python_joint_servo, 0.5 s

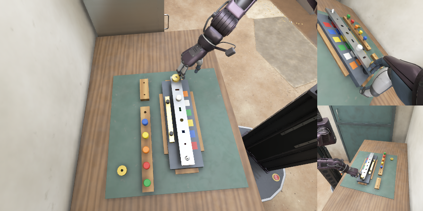R joints 73 123 -102 129 57 -30 36, 259 -444 85, 0 0 -100, 98 -20 0, 44, tips 13 10 105, 20 67 105, 5 68 105, -9 34 55, -18 33 49. Torso joints 696. Base. Camera 574 -166 599, -24 -40 -89, -82 56 -3
arm.servo_j([1.265, 2.149, -1.778, 2.254, 0.993, -0.522, 0.624])
arm.gripper.move(0.044)
arm.move_thumb(0.013, 0.010, 0.105)
arm.move_index(0.020, 0.067, 0.105)
arm.move_middle(0.005, 0.068, 0.105)
arm.move_ring(-0.009, 0.034, 0.055)
arm.move_little(-0.018, 0.033, 0.049)
torso.move(0.696)
base.move(0.000, 0.000, 0.000)

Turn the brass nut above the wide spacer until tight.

arm.servo_j([1.292, 2.032, -1.754, 2.207, 0.977, -0.588, 0.691])
arm.gripper.move(0.047)
arm.move_index(0.020, 0.068, 0.105)
arm.move_middle(0.006, 0.071, 0.106)
